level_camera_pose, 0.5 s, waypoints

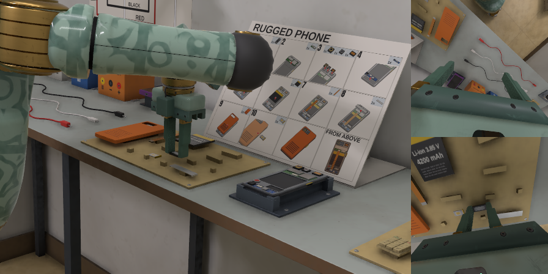R -42 401 1255, 0 100 0, 71 0 -71, 29. L -306 122 1540, 1 100 0, -93 1 37, 110. Camera 429, 1 29 96, 100 -4 0
R489600564500600500571500429029 L423531635501600500407501537110

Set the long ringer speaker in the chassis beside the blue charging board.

R505590546500600500571500429025 L424531635
